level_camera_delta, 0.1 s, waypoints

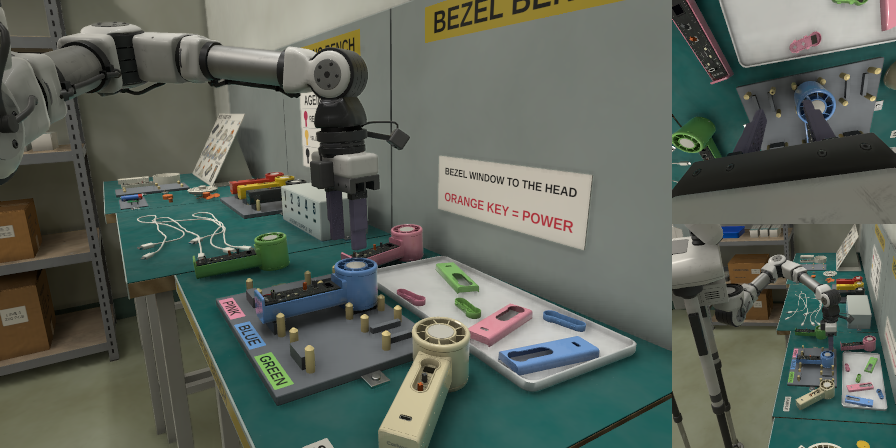R 10 187 636, 3 100 1, 48 -1 -88, 52. Base. Camera 290, -1 26 97, 100 4 0

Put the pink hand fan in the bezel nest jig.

R523506550500505503500 B500500500
